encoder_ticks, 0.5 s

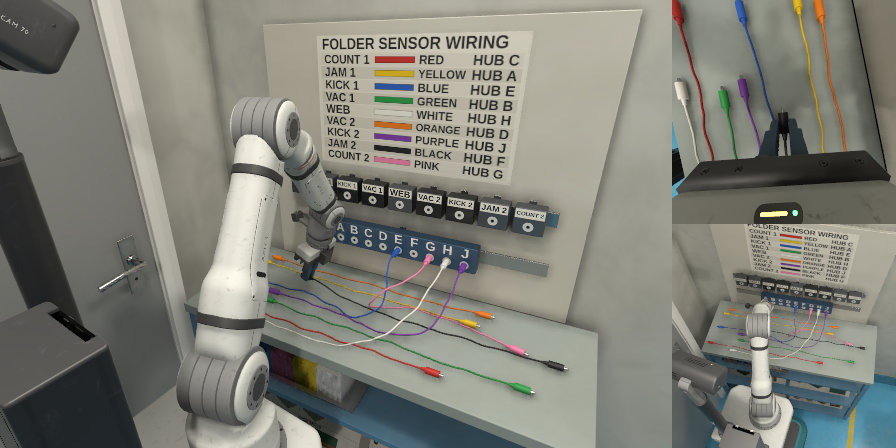R joints -17 27 113 33 38 -97, 526 220 53, 1 35 -94, 100 -3 0, 13. Torso joints 464. Base. Camera -228 -434 671, 73 53 -43, 58 -82 -3
1854,2360,3330,2421,2475,941,13,464,0,0,2048

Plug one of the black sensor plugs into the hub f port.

1906,2262,3347,2362,2479,1190,0,464,0,0,2048
